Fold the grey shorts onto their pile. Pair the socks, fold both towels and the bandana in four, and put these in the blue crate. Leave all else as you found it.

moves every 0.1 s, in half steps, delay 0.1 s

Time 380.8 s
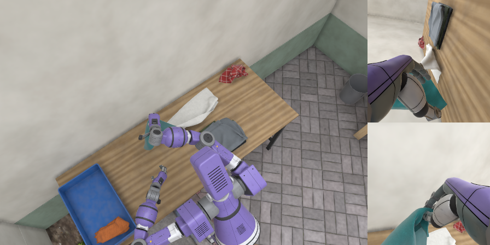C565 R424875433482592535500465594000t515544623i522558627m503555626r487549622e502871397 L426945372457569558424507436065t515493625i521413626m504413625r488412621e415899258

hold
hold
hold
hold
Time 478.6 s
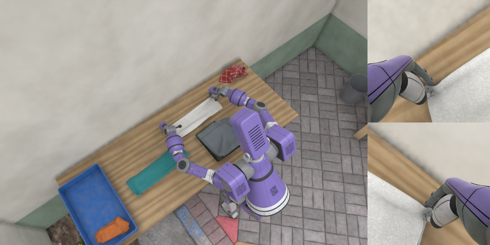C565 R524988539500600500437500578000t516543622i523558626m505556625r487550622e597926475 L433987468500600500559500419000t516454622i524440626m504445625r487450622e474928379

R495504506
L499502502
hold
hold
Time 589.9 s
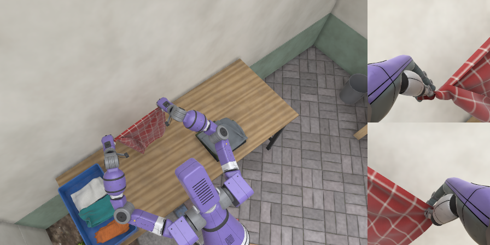C565 R436878457476592531438461568000t516550621i521557626m503551624r487549622e523886413 L366878403484590541534544417000t514452624i522444627m501448626r487453622e392887303

hold
hold
hold
hold
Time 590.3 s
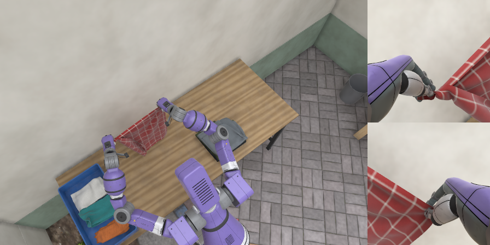C565 R437878457476592531438461568000t516550621i521557626m503551624r487549622e523886413 L366878403484590541534544417000t514452624i522444627m501448626r487453622e392887303

hold
hold
hold
hold
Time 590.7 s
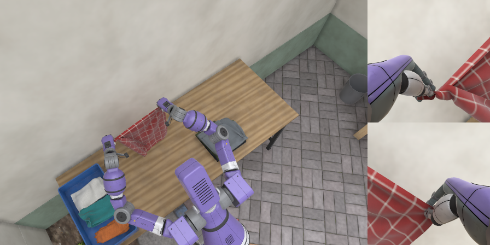C565 R437878457476592531438461568000t516550621i521557626m503551624r487549622e523886413 L366878403484590541534544417000t514452624i522444627m501448626r487453622e392887303

hold
hold
hold
hold
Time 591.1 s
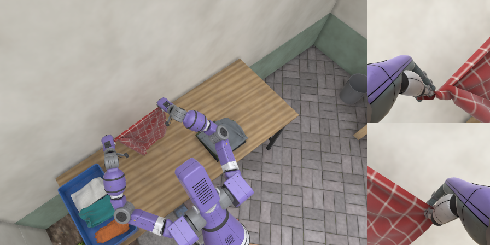C565 R437878457476592531438461568000t516550621i521557626m503551624r487549622e523886413 L366878403484590541534544417000t514452624i522444627m501448626r487453622e392887303

hold
R501498498 L501502498
R502494491e504492501 L504510495499500494500
R501490483e503492500 L507520490500500490500
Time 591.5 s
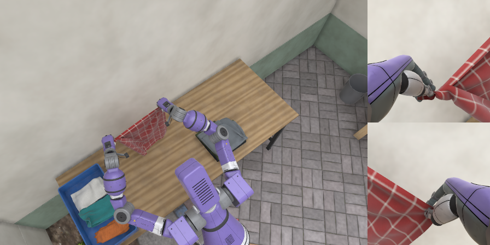C565 R437877457476592531438461568000t516550621i521557626m503551624r487549622e523886413 L366878403484590541534544417000t514452624i522444627m501448626r487453622e392887303

R499486472e506492499 L513532483500500487500
R500482464e498490499 L517540478501500483500
R502482461500500500500i498474488m502492495e498492499 L518548476500500480500
R500478460 L518548476501500478500
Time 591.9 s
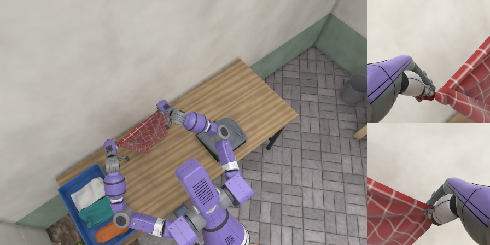C565 R437874450476592532438460568000t516550621i521558626m503552624r487549622e524884413 L370885399494591541539540417000t514452624i522444627m501448626r487453622e390892298

R502482458500500500500m501491495 L521556476501500476500
R500478457 L521554476500500477500
R502478458 L521552476501500478500
R502478458502500501500 L521554479501502478500
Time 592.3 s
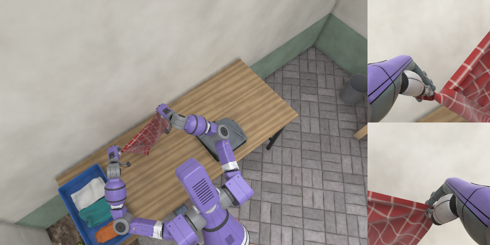C565 R437869441476592532438460568000t516552620i523557626m503553625r487549622e524882413 L375897394509591542545534417000t514452624i522444627m501448626r487453622e389899290

R502480461 L523554480500502477500
R502480461r500499500 L525552481500500477500m504513493
R502482461 L528550483500500480500
R502482461 L531550486502500481500
